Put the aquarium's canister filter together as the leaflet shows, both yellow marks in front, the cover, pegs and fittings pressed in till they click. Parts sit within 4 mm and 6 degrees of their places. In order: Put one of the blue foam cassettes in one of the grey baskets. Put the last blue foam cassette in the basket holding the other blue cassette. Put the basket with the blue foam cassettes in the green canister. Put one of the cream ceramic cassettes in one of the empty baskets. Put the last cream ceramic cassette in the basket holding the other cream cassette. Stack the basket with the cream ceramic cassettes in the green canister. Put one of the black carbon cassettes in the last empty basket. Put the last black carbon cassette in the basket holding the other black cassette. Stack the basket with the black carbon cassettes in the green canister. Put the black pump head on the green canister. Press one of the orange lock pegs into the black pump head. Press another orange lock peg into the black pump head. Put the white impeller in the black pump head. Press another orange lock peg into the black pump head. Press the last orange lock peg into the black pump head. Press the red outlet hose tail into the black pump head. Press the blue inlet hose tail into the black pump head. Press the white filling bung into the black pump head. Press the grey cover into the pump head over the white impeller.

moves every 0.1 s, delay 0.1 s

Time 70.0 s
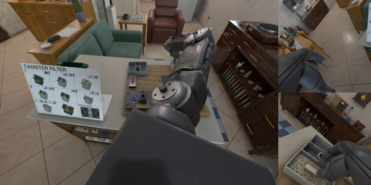C552 R579620419502599513600499499015t512525605i520552605m505553605r491535547l482535543e564544345 L371538230500600500589500455081t513510603i518411604m503410605r489410602l476412586e429497153 E437552

R533490444504500501500r500499504l500499503
R534496440504500502500t500499500r500501504l501498503
R533500441503500501500r500500504l501499504
R531501446503500501500
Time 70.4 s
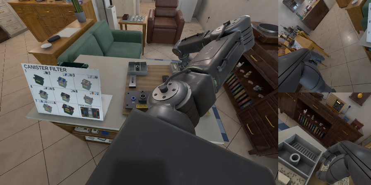C552 R589617401501598518600499499020t512523605i520555605m505555605r492534553l482532547e577533331 L371538231500600500589500455081t513510603i518411604m503410605r489410602l476412586e428497153 E437552

R526501455502500501500
R520501464502500501500r500500501
R512500477r500500501
hold
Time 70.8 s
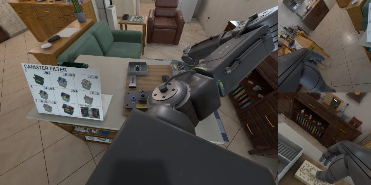C552 R597618388500598521600500499020t512523605i520555605m505555605r492534555l482532550e583527322 L371538231500600500589500455081t513510603i518411604m503410605r489410602l476412586e428497154 E437552

hold
hold
hold
hold
R499508499
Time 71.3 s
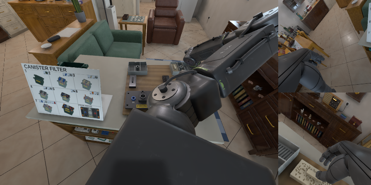C552 R597618387500598521600500499020t512523605i520555605m505555605r492534555l482532550e583527321 L371538231500600500589500455081t513510603i518411604m503410605r489410602l476412586e428497153 E437552

R498517498
R498526498
R498528498
R499525498
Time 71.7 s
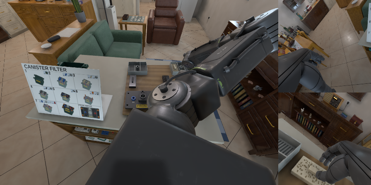C552 R596625387500598521600500499020t512523605i520555605m505555605r492534555l482532550e582530325 L371538231500600500589500455081t513510603i518411604m503410605r489410602l476412586e428497154 E437552

R499518498
R500510498
hold
hold
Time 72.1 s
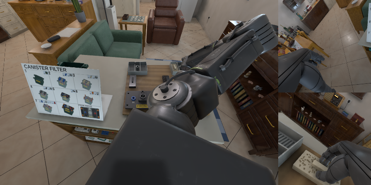C552 R596630387500598521600500499020t512523605i520555605m505555605r492534555l482532550e581533327 L371538231500600500589500455081t513510603i518411604m503410605r489410602l476412586e428497153 E437552

hold
Rt500504500i499498500m500497500
Rt500506500i499496500m500495500
Ri500496500m500495500
Rt500505500i500496500m500495500
